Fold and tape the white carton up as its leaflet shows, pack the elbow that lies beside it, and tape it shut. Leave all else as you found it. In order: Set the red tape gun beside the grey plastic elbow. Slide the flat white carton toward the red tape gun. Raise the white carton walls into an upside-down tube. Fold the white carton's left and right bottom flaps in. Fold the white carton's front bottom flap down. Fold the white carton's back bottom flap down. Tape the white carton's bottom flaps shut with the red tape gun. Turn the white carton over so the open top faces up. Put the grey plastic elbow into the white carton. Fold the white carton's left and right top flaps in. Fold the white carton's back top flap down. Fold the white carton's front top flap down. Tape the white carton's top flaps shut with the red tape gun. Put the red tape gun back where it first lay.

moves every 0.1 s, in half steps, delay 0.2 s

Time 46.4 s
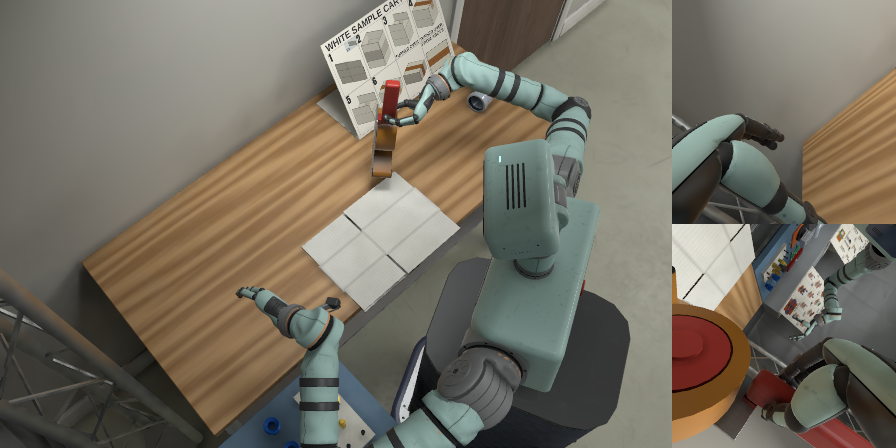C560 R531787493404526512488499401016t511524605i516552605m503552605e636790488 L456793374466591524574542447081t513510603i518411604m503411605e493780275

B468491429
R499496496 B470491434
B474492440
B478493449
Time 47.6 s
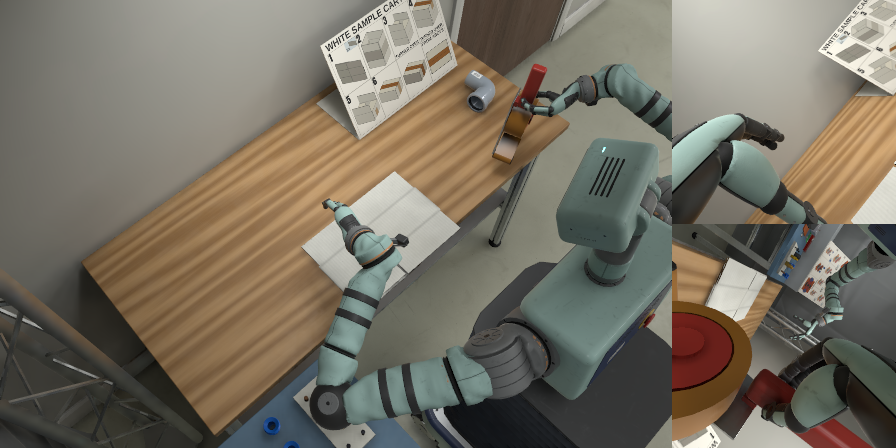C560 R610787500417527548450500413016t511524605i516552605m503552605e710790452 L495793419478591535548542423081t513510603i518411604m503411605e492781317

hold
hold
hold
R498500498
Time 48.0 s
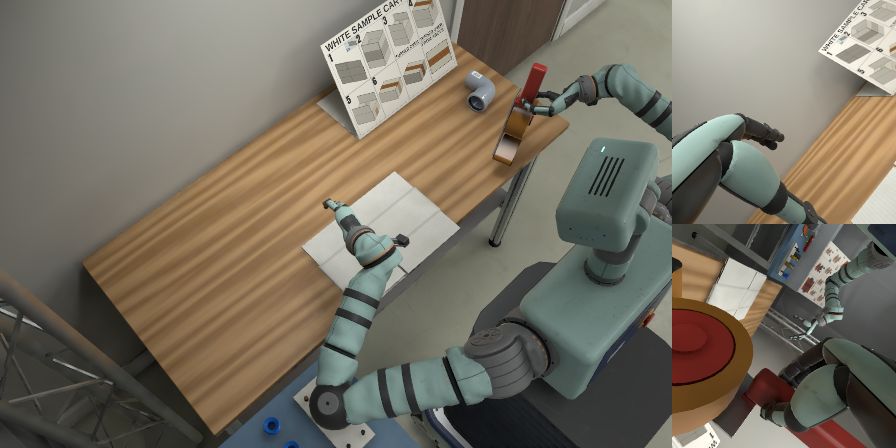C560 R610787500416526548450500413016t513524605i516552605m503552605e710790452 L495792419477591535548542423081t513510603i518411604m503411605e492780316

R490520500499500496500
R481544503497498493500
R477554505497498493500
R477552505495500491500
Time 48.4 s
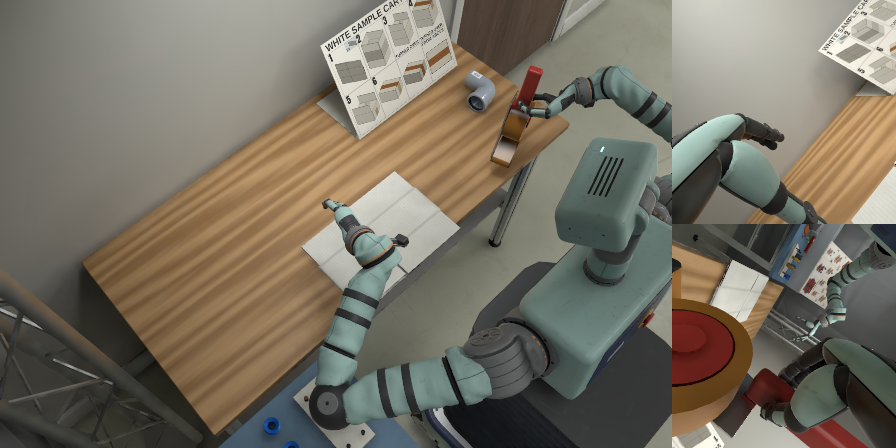C560 R608791500417528548450500413016t513524605i516552605m503552605e709791453 L495793419477591535548542423081t513510603i518411604m503411605e492781316

R474538508494504487500e484488524
R470520512491506482500
R470512513489508480500
R472510514489512480500
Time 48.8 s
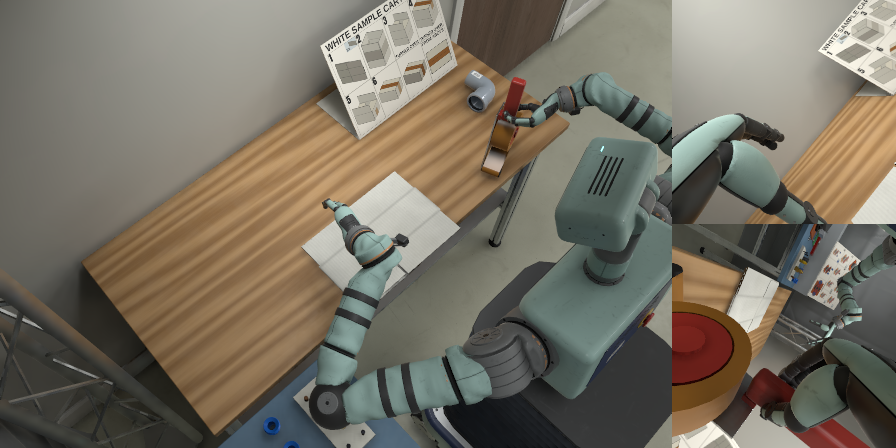C560 R602802503420537547449500414016t513524605i516552605m503552605e705793456 L495793419477591535548542423081t513510603i518411604m503411605e492780316

R477506517489516482500
R483502520486518484500
R487500520486520484500t498528488i501481492m501494498
R487500520486522484500
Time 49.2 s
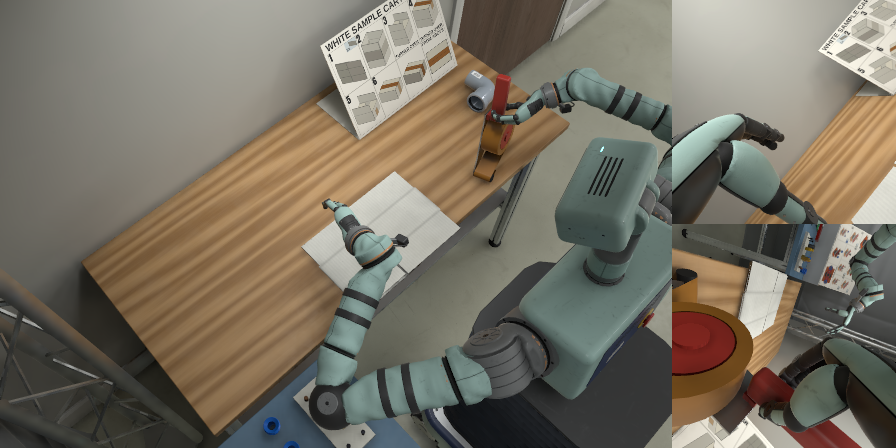C560 R597806507431552550441499419016t514523605i516553605m503551605e700785464 L495793419477591535548542423081t513510603i518411604m503411605e492780316

R486500522488522484500
R484500522488520484500t496528488i498483493
R484500522486520484500
R486502522486522484500
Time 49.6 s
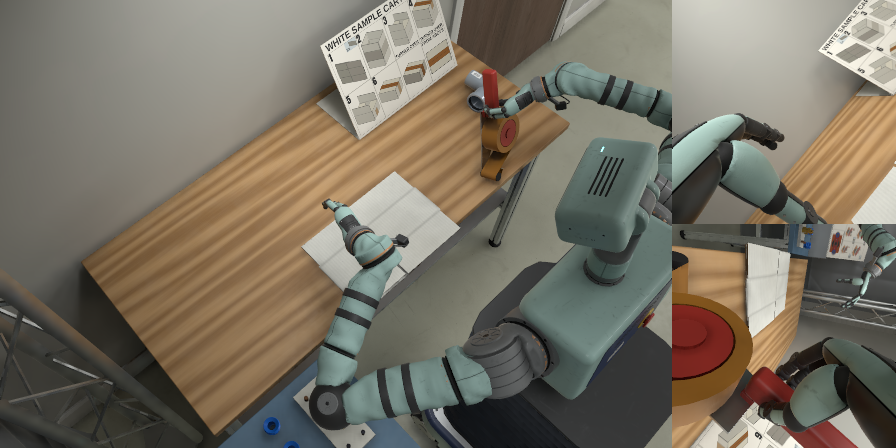C560 R594808512446565553429499430016t514523605i520552605m503551605e696777470 L495793419477591535548542423081t513510603i518411604m503411605e492780316

R497504522488522488500
R507506523487524490500
R508508524485524492500t500528489m500492497
R510510524485524492500
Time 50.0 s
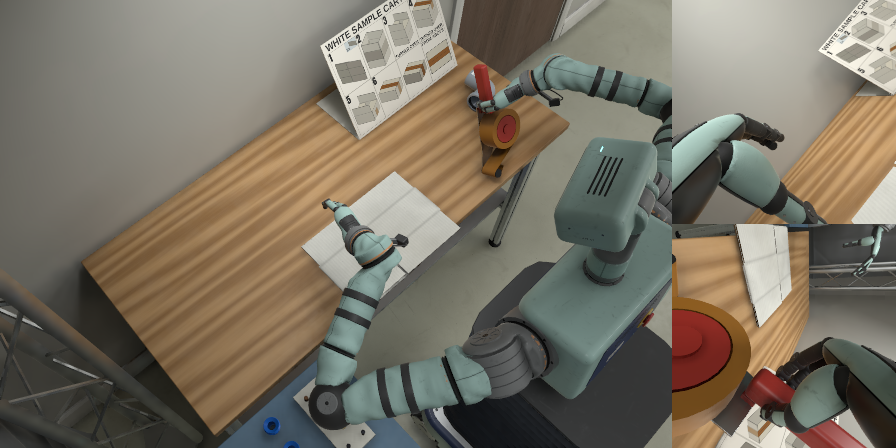C560 R592810518462576553418499443017t512523605i520552605m503552606e690772474 L495793419477591535548542423081t513510603i518411604m503411605e492780316

R510510524485524490500
R508510524485524490500
R508510526485524492500
R508508524485524492500
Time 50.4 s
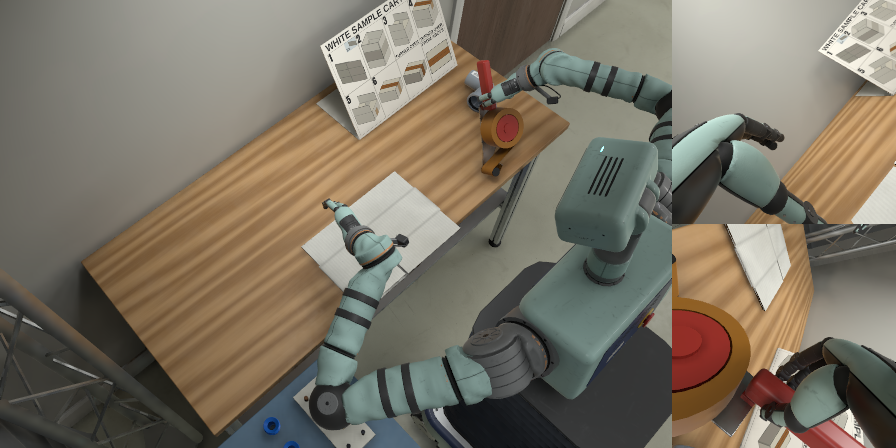C560 R594814524477584548409499459017t512523605i520552605m503552606e687771476 L495793419477591535548542423081t513510603i518411604m503411605e492780316

R515510521485524494500
R524516518484522496500
R528518516482522497500
R526518518482522497500
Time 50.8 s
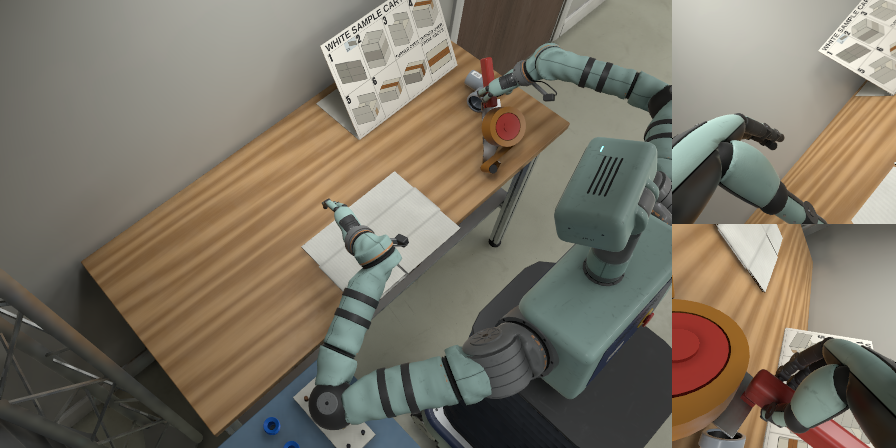C560 R597817529489591540403499476017t512523605i520552605m503552606e684770478 L495793419477591535548542423081t513510603i518411604m503411605e492780316

R526518518482522497500t502529488m501492496
R526518518482522497500
R526518516480522497500
R526518516480524497500
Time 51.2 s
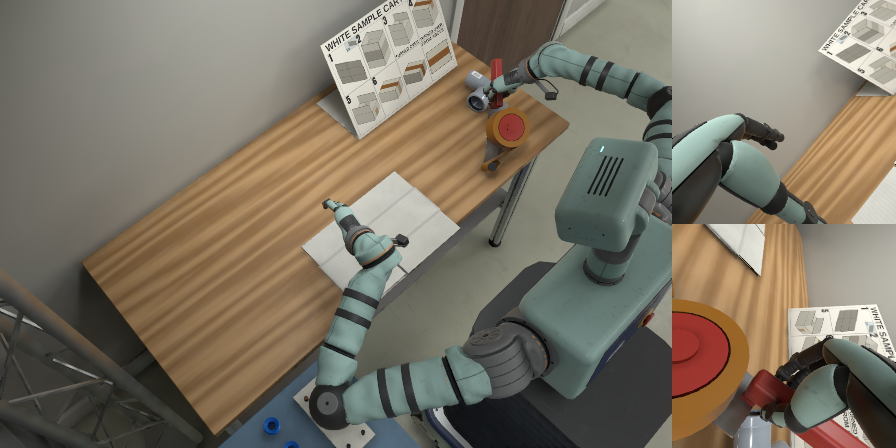C560 R603823534496596527400498493017t512523605i520552605m503552605e683772478 L495793419477591535548542423081t513510603i518411604m503411605e492780316

R530522513482524499500
R536526506480524501500
R540528502479524503500e504502499
R540528502479524503500
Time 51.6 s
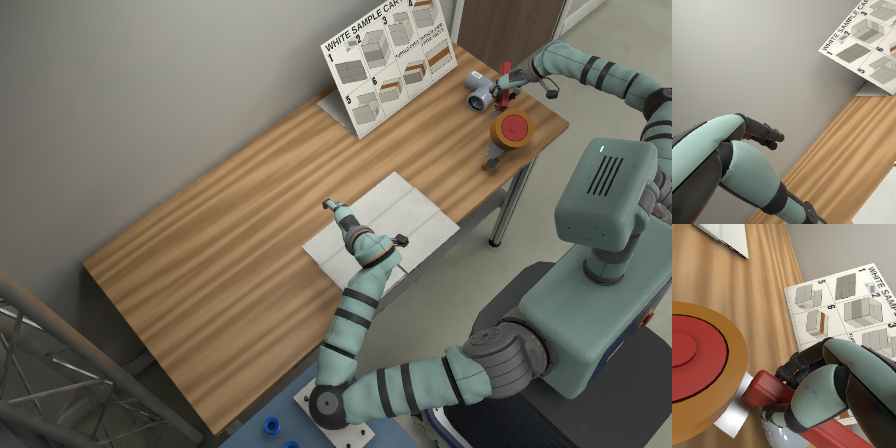C560 R610829537500599512401499512017t511523605i520551605m504552605e682773478 L495793419477591535548542423081t513510603i518411604m503411605e492780316

R540528502479524503500t504529488
R536528504479522503500
R523524506481514503500
R509522505483504503500
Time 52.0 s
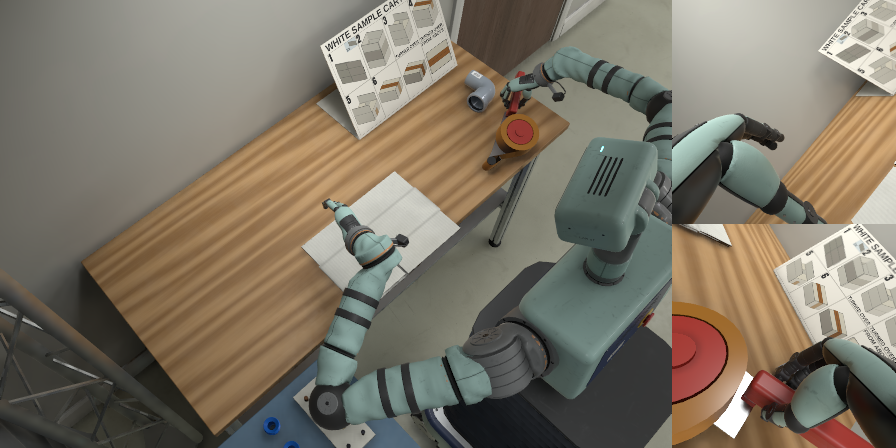C560 R618836537498600496405499530017t511523605i520551605m504553605e684775477 L495793419477591535548542423081t513510603i518411604m503411605e492780316

R503520505486500502500
R501520504488500502500
R503518507487500504500
R504518503487500504500t505529488
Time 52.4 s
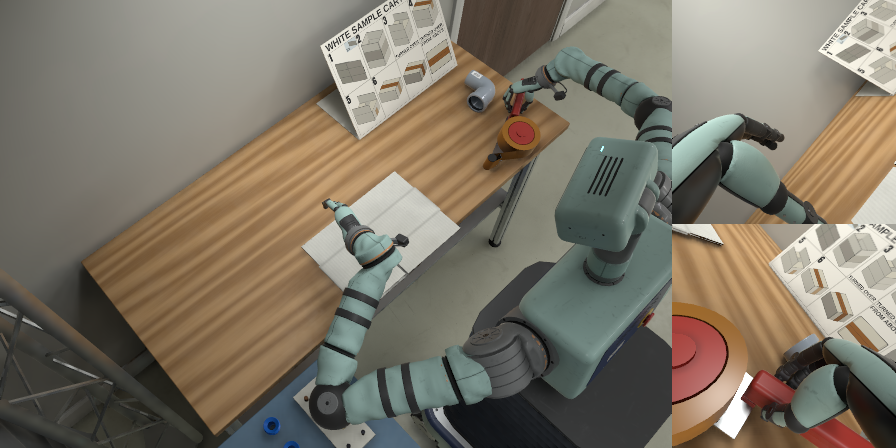C560 R620843539494598483406500534017t512523605i520551605m504553605e679780478 L495793419477591535548542423081t513510603i518411604m503411605e492780316

R500510500
R500500498
Rt505528488i497482493m500490496
hold
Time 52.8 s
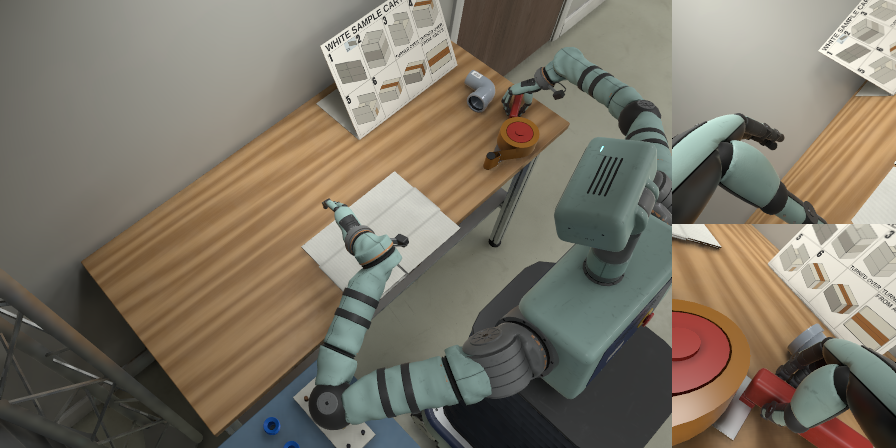C560 R620846540492597475406501534016t512524604i520552605m504553606e672785479 L495793419477591535548542423081t513510603i518411604m503411605e492780316

R500498498500500502500t504521492i498486495m500492497
Rt501507498i499495498m500497499
Rt500499500i501500500m501500500
Rt500499500i501501500m500501500
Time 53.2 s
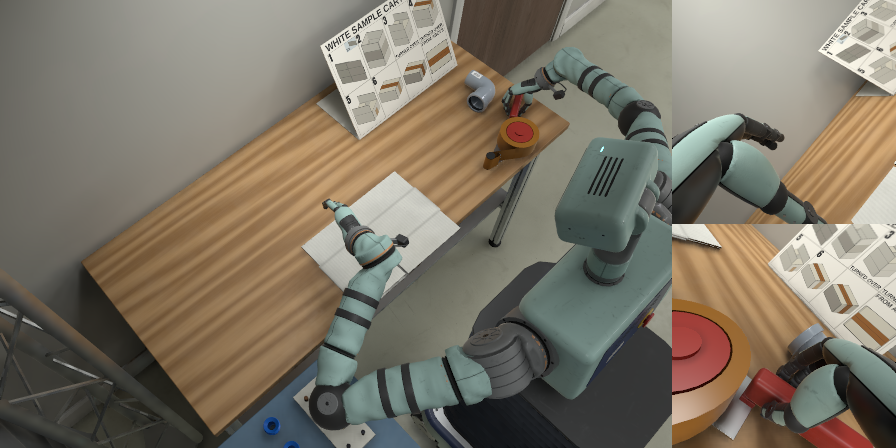C560 R621846540491597475406500533017t513524604i519553606m503553606e672785479 L495793419477591535548542423081t513510603i518411604m503411605e492780316

R501496496t500499500i501502500m500502500
Rt500498500i500502500m500503500
Rt500495500i500506500m500505500
Rt500491500i499510500m500510500
Rt500487500i498514500m500514499
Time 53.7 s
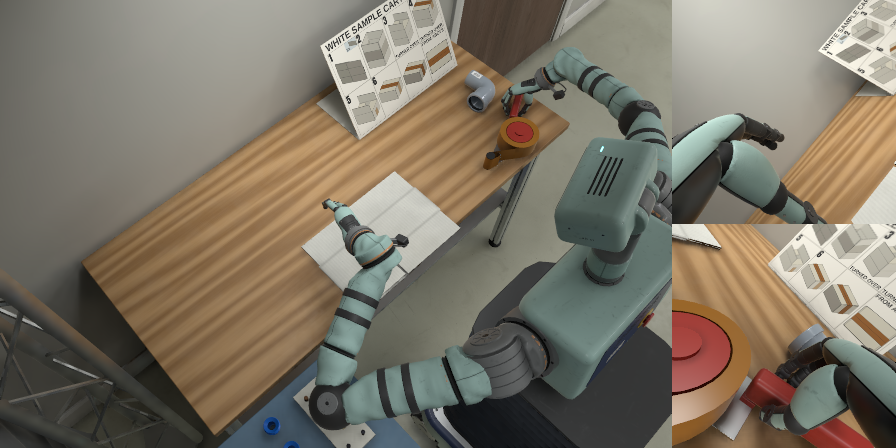C560 R621846539491597475406500534022t512521604i520555606m504556606e672785479 L495793419477591535548542423081t513510603i518411604m503411605e492780316

Ri498512499
hold
Ri499503500
Rm500501500
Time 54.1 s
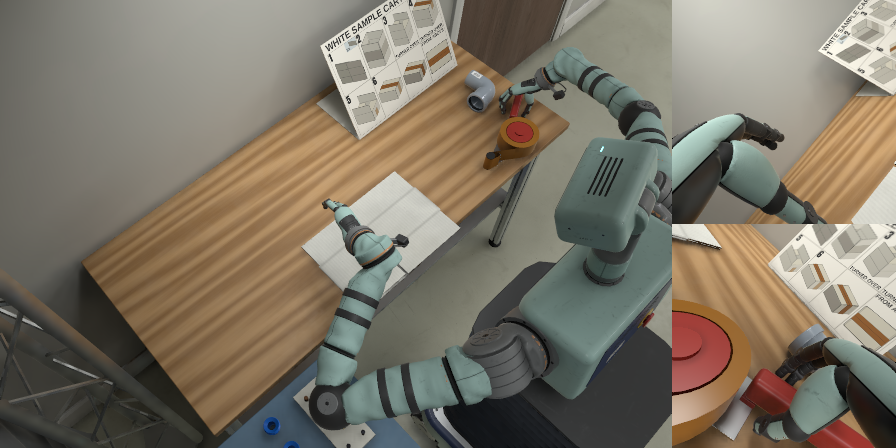C560 R621846539491597475406500534047t512509605i519569606m504569605e672785479 L495793419477591535548542423081t513510603i518411604m503411605e492780316

hold
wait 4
R500488498
R500452498
R501414496
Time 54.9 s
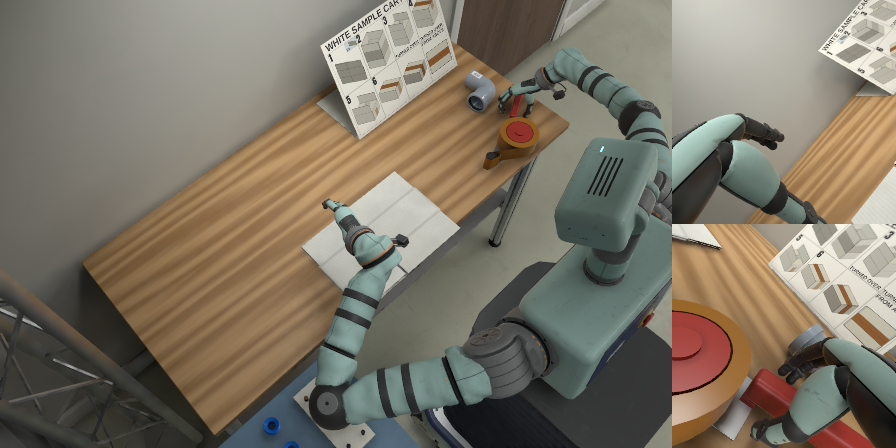C560 R621846539491597475406500534053t512507604i518572606m504571605e672785479 L495793419477591535548542423081t513510603i518411604m503411605e492780316

R501396496
R495402491t501497500i500503500m500503500 L499498494
R469438467500502500500t500492500i500508500m500509500e525460498 L489508482502500500500
R439478438500506502500t500487500i500513500m500514500 L479518468504500503500
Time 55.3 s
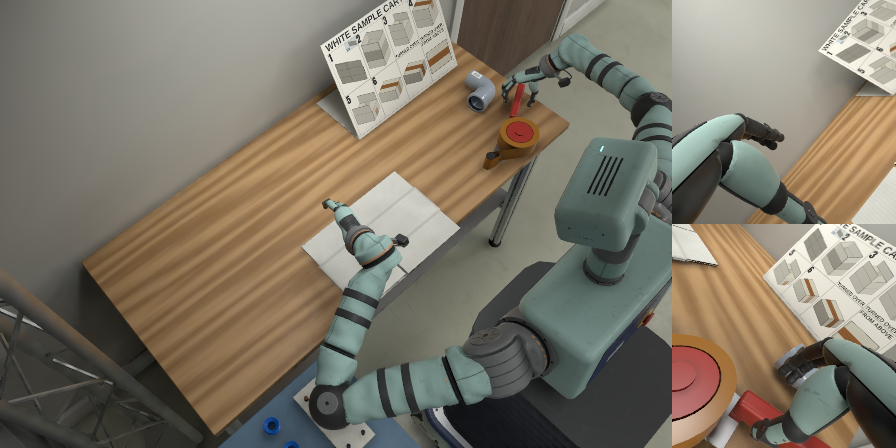C560 R621831539492597476406500534053t512507604i518572606m504571605e678777479 L495793419477591535548542423081t513510603i518411604m503411605e492780316

R425494422500508502500t500486499i500512499m500515500 L476522462504500503500
R423496419500510502500i500508498 L476522460504500503500
R423498421500510502500 L476522462506498503500
R423498423500508502500i500503499 L474522461506498503500
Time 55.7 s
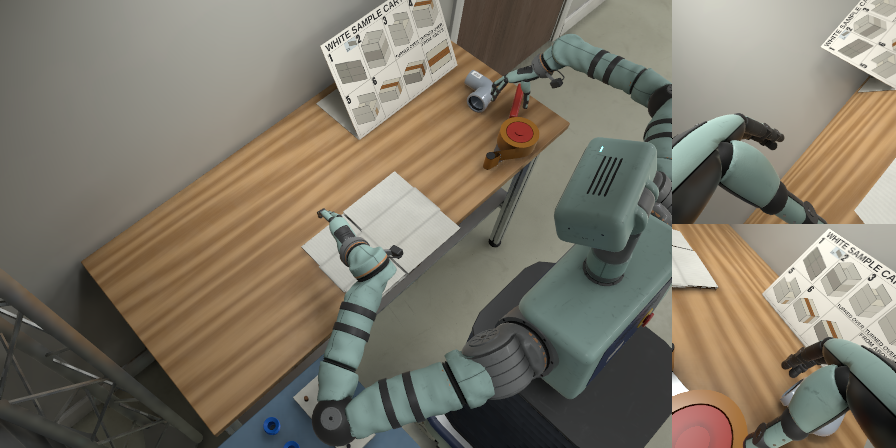C560 R609824528491597477407500537079t512494604i518585605m503585605e684770478 L491796413476590537548544424081t513510603i518411604m503411605e494780308

R423498423500508502500 L473522463504500503500
R425498424500508502500t500499500 L475522464504500503500
R425498424500508502500 L476522462504500503500
R425498424500508502500 L477520464504500503500
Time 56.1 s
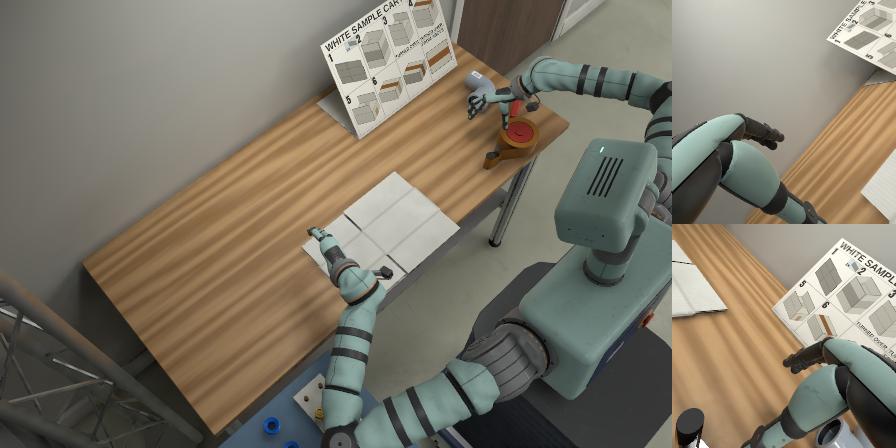C560 R592824512489597478410499544081t513490603i518588605m503590605e683768479 L486802405474588540547548426081t513510603i518411604m503411605e498779296

R425496424500508502500 L487512478
R425496424500510502500
R425498424500510502500 L500498498
R427500426500508500500
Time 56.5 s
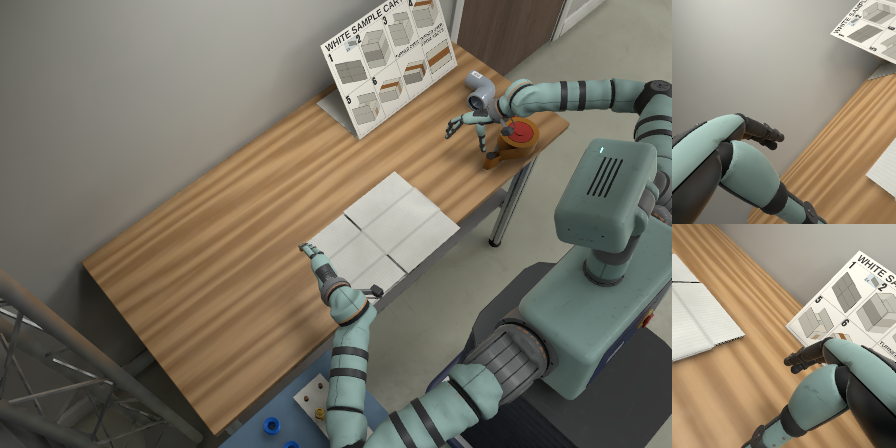C560 R575824495486597479413499549081t512489603i518589604m503590605e674770482 L481806399473587542546550427081t513510603i518411604m503411605e502777289

R427498426500508500500
R425496424500510502500
R425498422500510502500
R427498424500508502500e407522490
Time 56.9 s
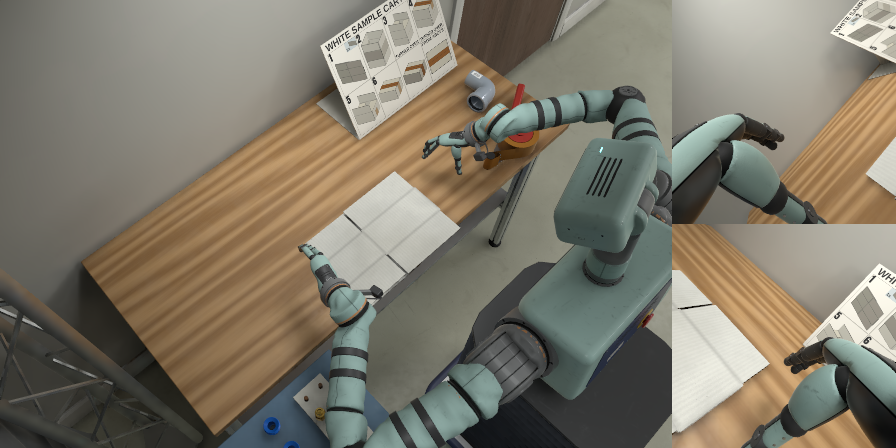C560 R559824479485597480417499555081t512489603i518589604m504590605e659777484 L481806399473587542546550427081t513510603i518411604m503411605e502777288

R427496426502508500500
R427496426502508500500
R427498424500510502500
R427498424500510502500
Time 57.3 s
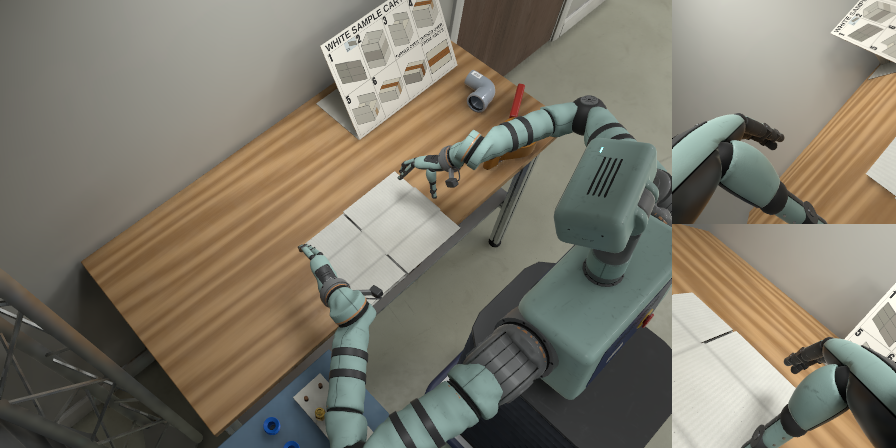C560 R542824462483597481421498561081t512489603i518589604m504590605e638783481 L481806399473587542546550427081t513510603i518411604m503411605e502777288

R427498426502508502500
R428498426502508502500
R428496426500508502500
R434496431500508502500e418496439
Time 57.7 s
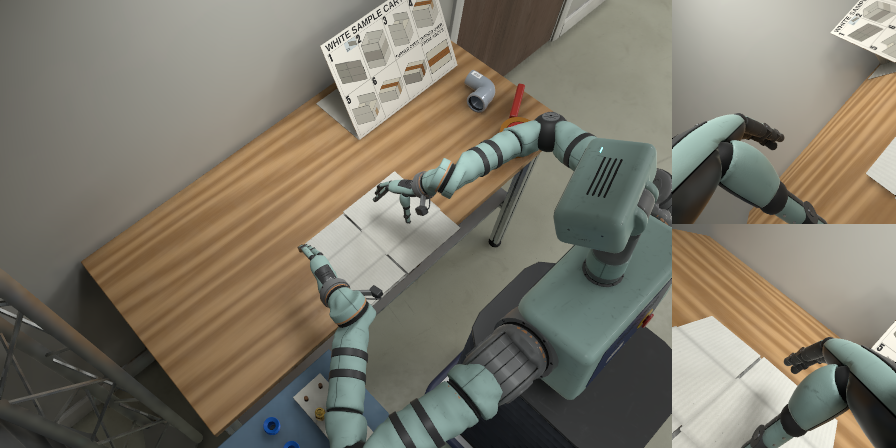C560 R525825445481597483425498566081t512489603i518589604m503590605e617787472 L481806399473587542547550427081t513510603i518411604m503411605e502777288

R460498457
R490498486
R504496501
hold
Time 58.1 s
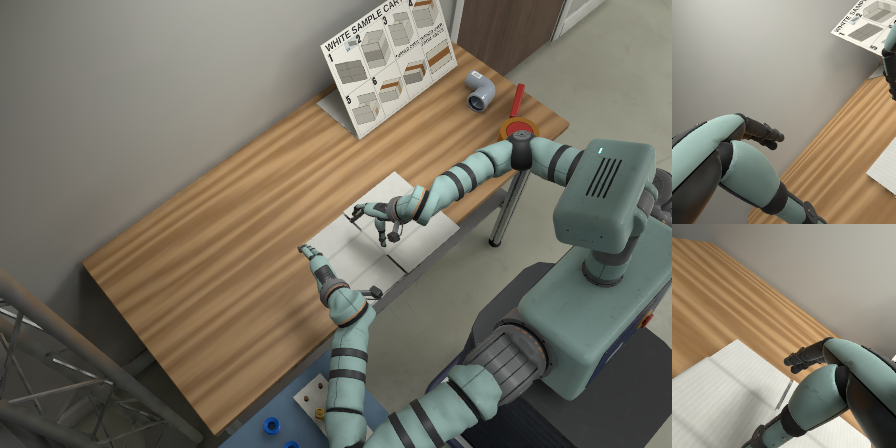C560 R511825431480597484429497570081t513489603i518589604m504590605e601787461 L481806398473587542547550427081t513510603i518411604m503411605e502777289

hold
hold
R502498500
R504498503
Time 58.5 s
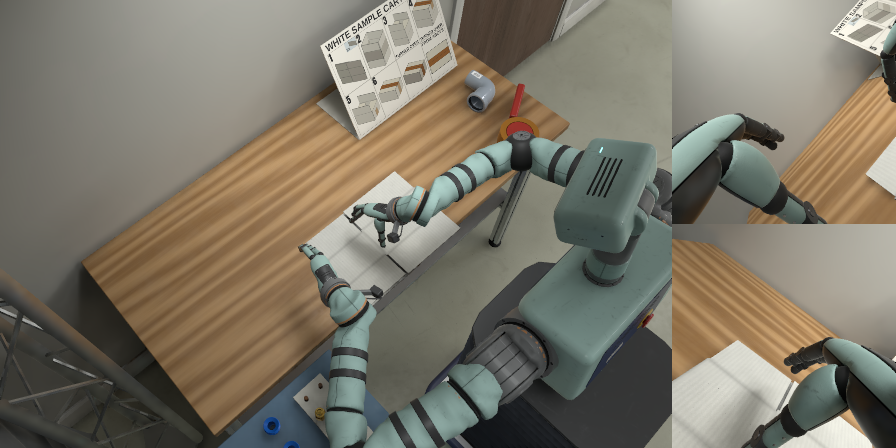C560 R511825431480597484429497570081t513489603i518589604m503590605e601787461 L481806399473587542546550427081t513510603i518411604m503411605e502777289

hold
R504496503
hold
hold
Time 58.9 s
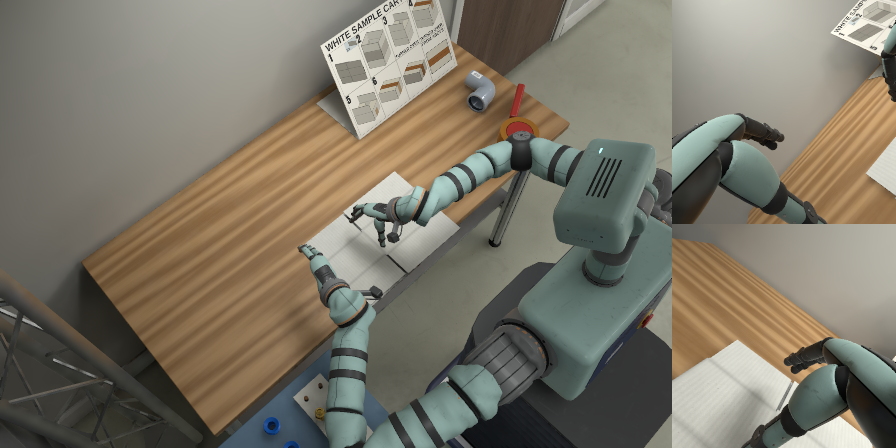C560 R511825431480597484429497570081t513489603i518589604m504590605e601787461 L481806398473587542546550427081t513510603i518411604m503411605e502777288

Rt500499500i500501500
Rt500494498i500507497m500504498
Rt498487493i500514492m500511494
Rt499483489i500517488m500515490
Rt500485488i500514488m500515488
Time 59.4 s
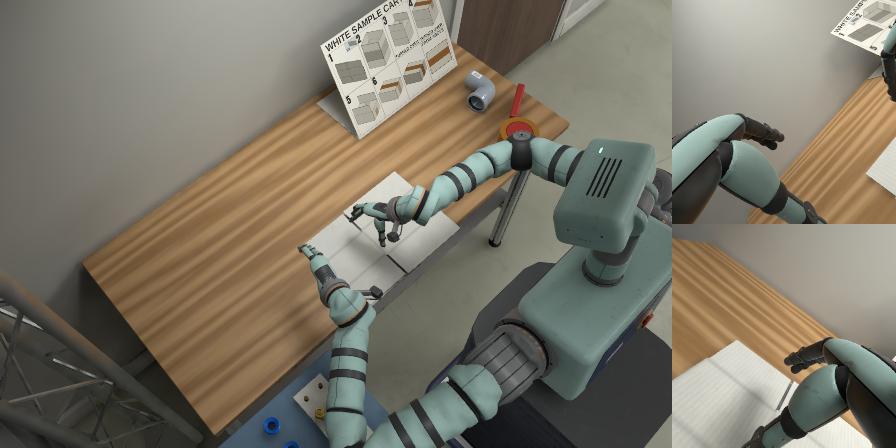C560 R511825432480597484429497570081t513488603i518591603m503591605e601787461 L481806398473587542546550427081t513510603i518411604m503411605e502777288

Ri500508492m500511491
hold
Rt501499498
Ri500501499
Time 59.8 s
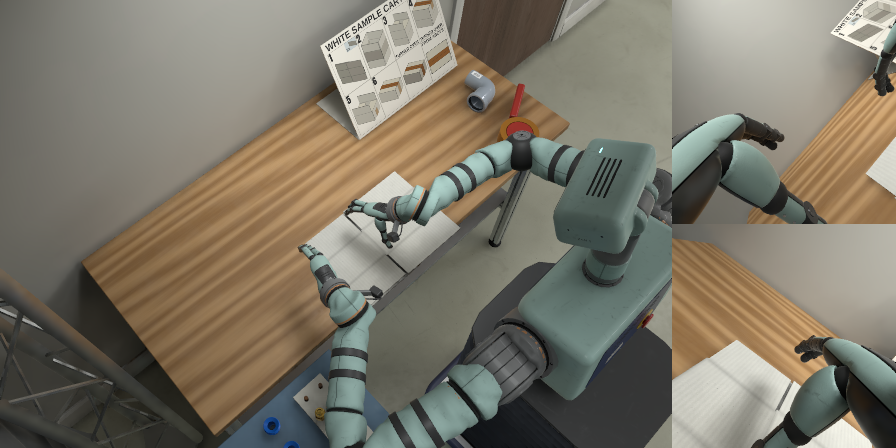C560 R511825432480597484429497570081t512470591i518608591m503608593e601787461 L481806399473587542546550427081t513510603i518411604m503411605e502777288

R504522503
R505566507
R505594509500502500500
R505600509e509542481
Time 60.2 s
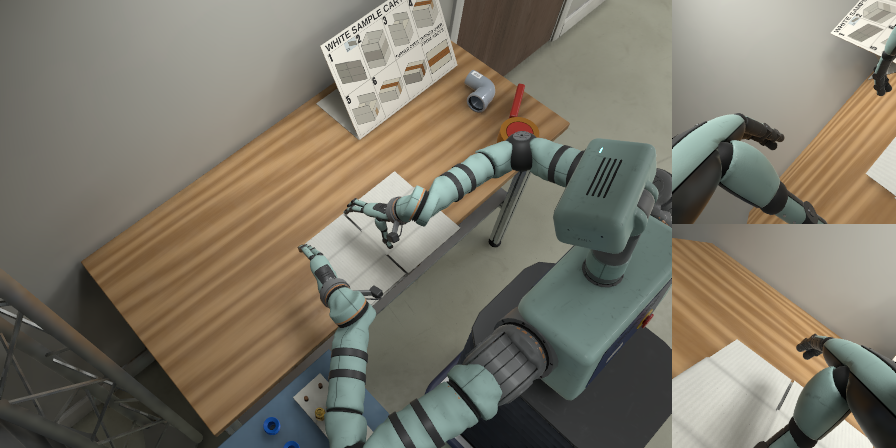C560 R511827432480597484429497570081t513469589i518610590m503610591e602788461 L481806398473587542546550427081t513510603i518411604m503411605e502777288

R505578507e506528487
R506534503
R504506501
hold
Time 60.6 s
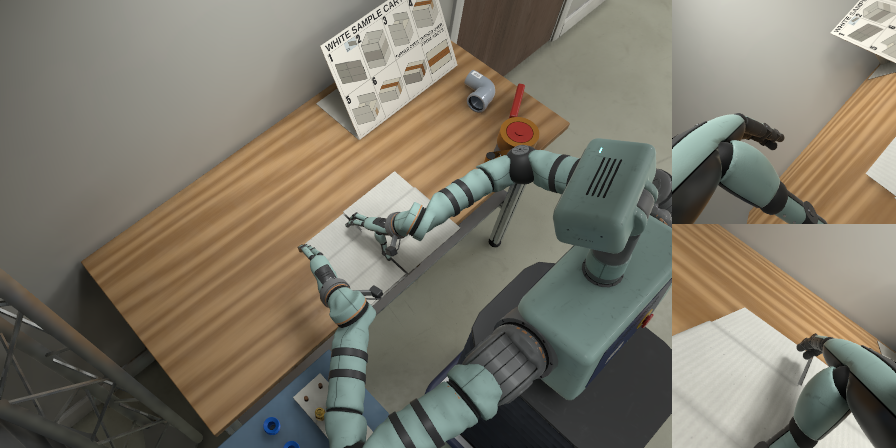C560 R511847434480597484429497571081t513469589i518610590m503610591e604796458 L481806399473587542547550427081t513510603i518411604m503411605e502777288

hold
R502498500
R502502500
R502506500
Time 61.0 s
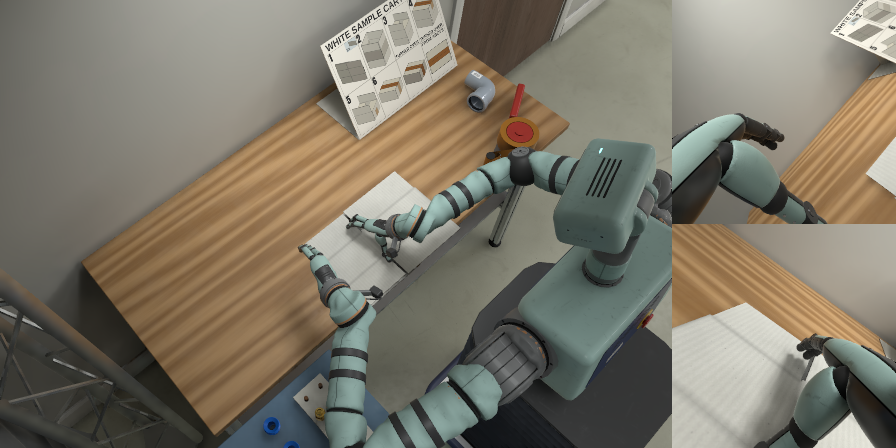C560 R511849434480597484429497571081t513469589i518610590m503610591e604797457 L481806398473587542546550427081t513510603i518411604m503411605e502777288

R502506498
R504506499
R504506501
R502508500
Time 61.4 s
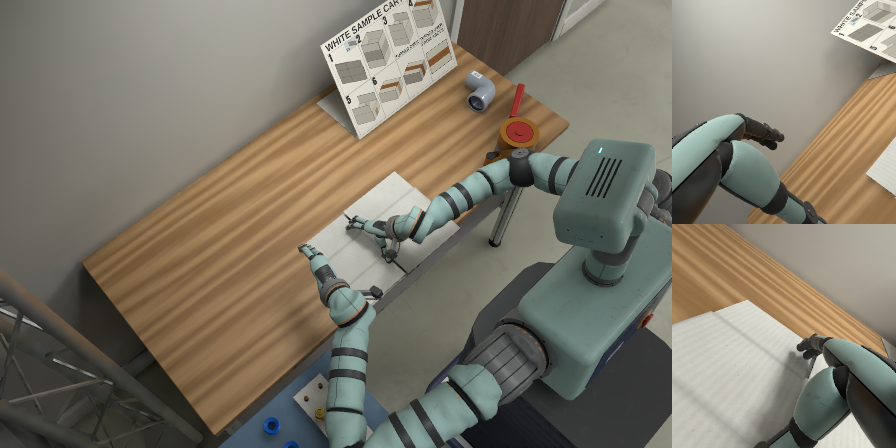C560 R511850434480597484429497571081t513469589i518610590m503610591e604798457 L481806399473587542546550427081t513510603i518411604m503411605e502777288

R502508500
R504508501
R502510500t501500500
R502496500
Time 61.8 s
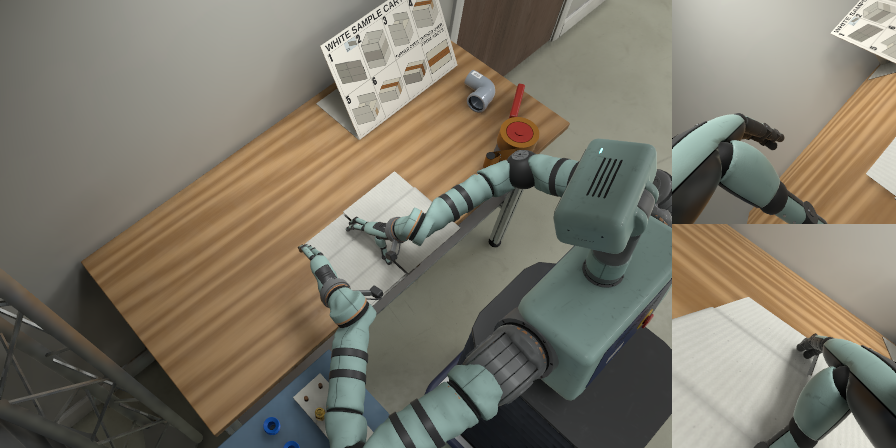C560 R511852434479597484429496571081t513469588i518610590m504611590e604799456 L481806398473587542546550427081t513510603i518411604m503411605e502777288

Rm499498502
Rt500500501
hold
Rt499500501
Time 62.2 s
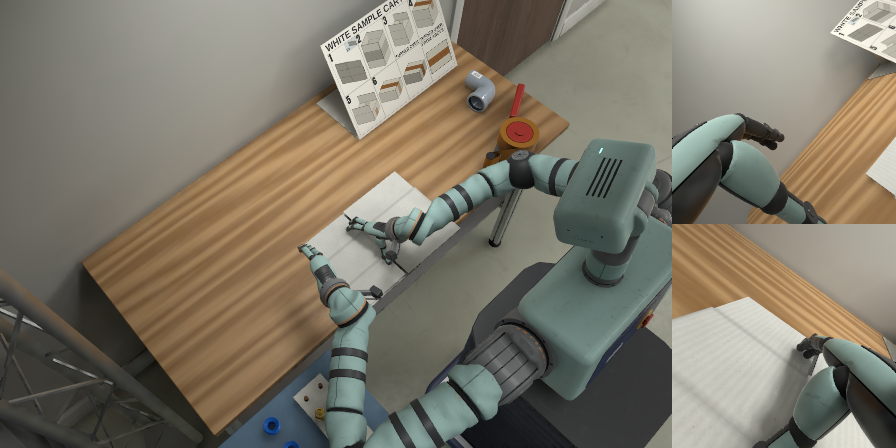C560 R511852434479597484429497571081t514469588i518610590m504611590e604799456 L481806399473587542547550427081t513510603i518411604m503411605e502777289

hold
R508500503t498500500
R515502510t497501500
R520504513
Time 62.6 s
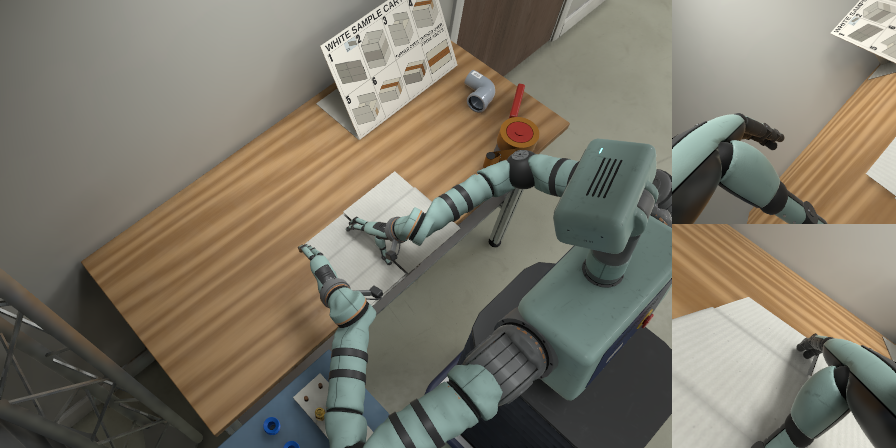C560 R511852434480597484429497571081t514468589i518610590m504611590e604799456 L481806398473587542546550427081t513510603i518411604m503411605e502777289

R522506516t497501500m498498502
R529504523500502500500
R539504532500506500500
R544506539500510500500t496501501m497496502
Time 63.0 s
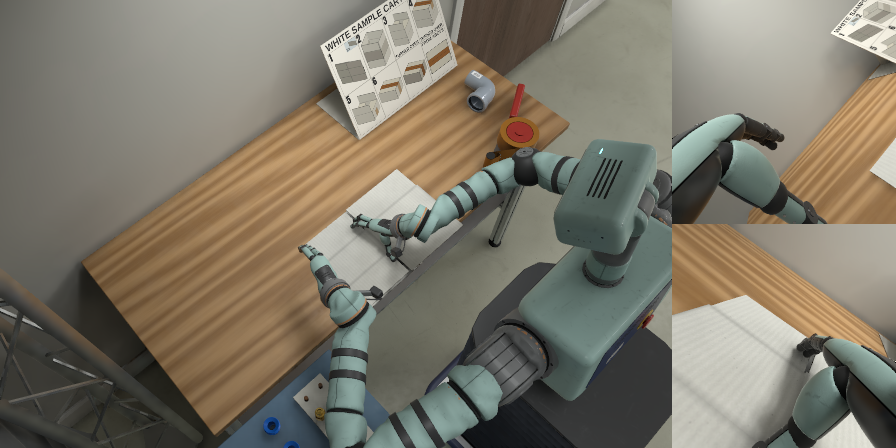C560 R515852437479597484429496571081t514469588i518610590m505612590e607799459 L481806398473587542546550427081t513510603i518411604m503411605e502777289

R546506544498512498500m496496502
R548506544498512498500
R548508544500512500500m495495503
R546508544500512500500t496501501
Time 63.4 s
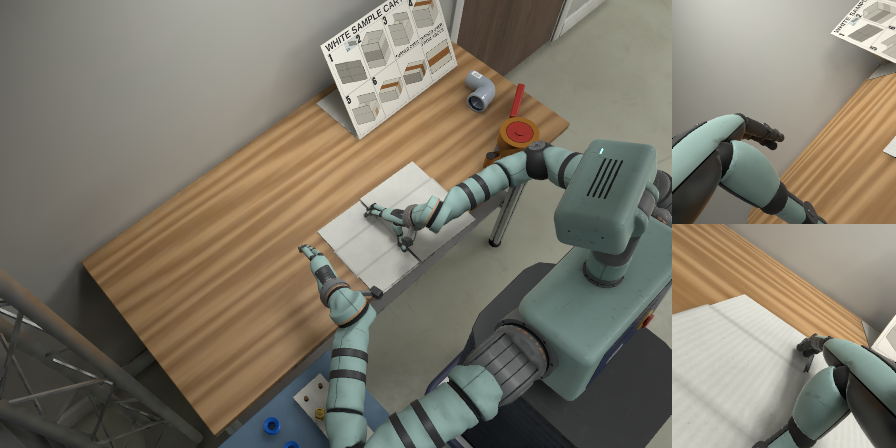C560 R524852445478597486435497576081t514469588i518610590m506612590e616801464 L481806398473587542546550427081t513510603i518411604m503411605e502777289

R546508544498512498500t495501501m495495503
R548508544498512498500m495495503
R548508544500512500500t494501501m494494504
R539508534500510500500
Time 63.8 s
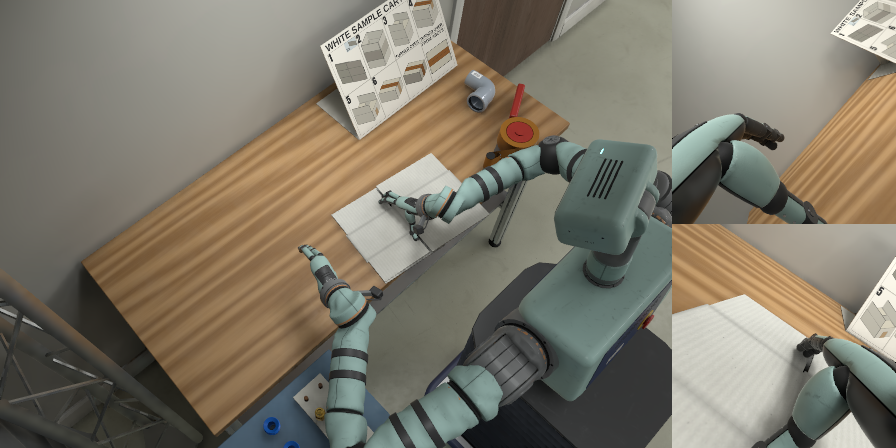C560 R533852454477597488441496581081t514469589i518610590m505612590e625802468 L481806398473587542546550427081t513510603i518411604m503411605e502777289

R522508518498506498500
hold
Rm494493504
hold
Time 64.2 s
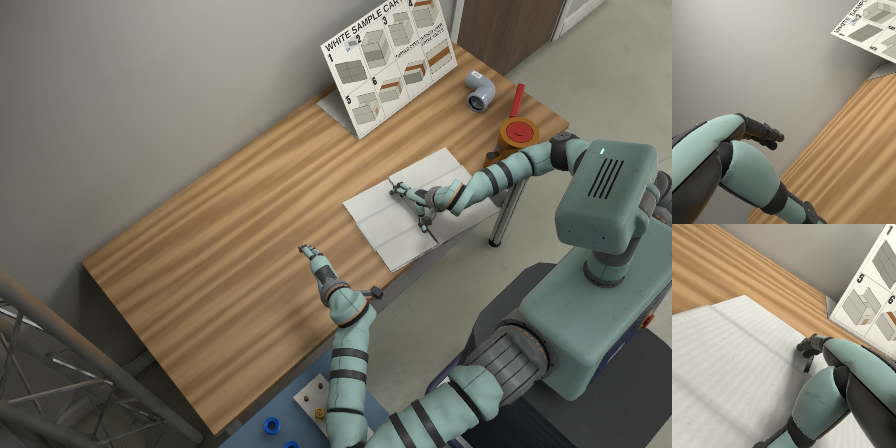C560 R539852459477597489445496584081t513469589i518610590m504612590e632802471 L481806398473587542546550427081t513510603i518411604m503411605e502777289

R504482503t495501501
R504454503m495492504
R502430502t499500500m500498501
R504420499t503499499m504504498e495464517
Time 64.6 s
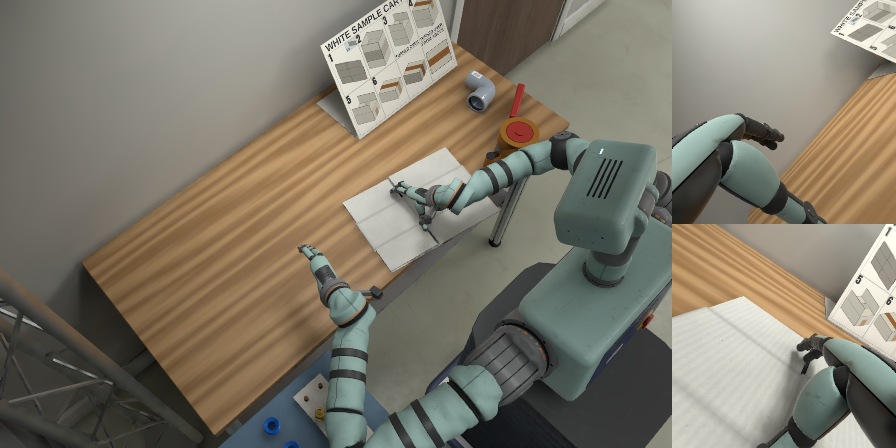C560 R539849460477597489446497584081t509469590i518610590m499607593e632801471 L481806399473587542546550427081t513510603i518411604m503411605e502777289

R503434496t504499499m504505497
R502468498
R502492500
hold
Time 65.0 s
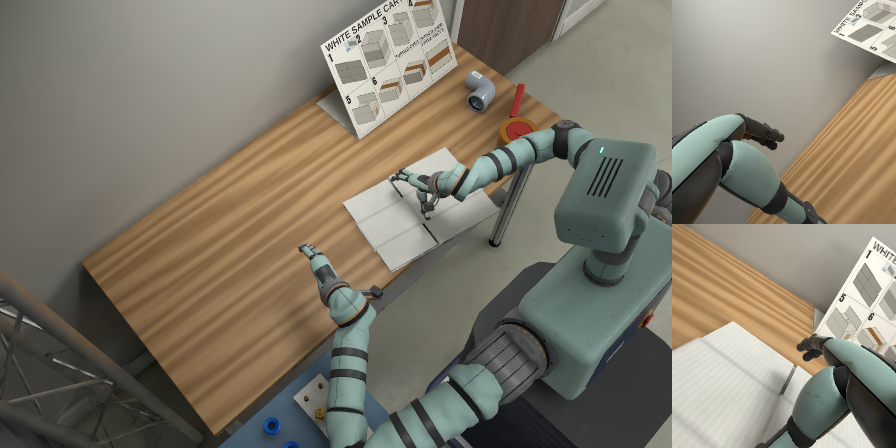C560 R539835460477597489446497584081t512469589i518610590m502609592e631795475 L481806398473587542546550427081t513510603i518411604m503411605e502777288

hold
R502490498e504516488 L504490499e502510500
R502474498502500502500e510538463 L504474499e510520502
R502460498e511544441 L504460499e516518502
